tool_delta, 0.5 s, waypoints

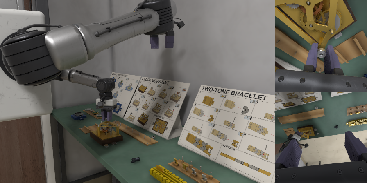R 109 -27 1021, 0 100 0, 54 0 -84, 94. L -165 336 1124, 0 100 0, -95 0 32, 18. Base. Camera 424, 0 17 98, 100 2 0

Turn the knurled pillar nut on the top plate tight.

R500500500 L501500500500500638510 B500500500
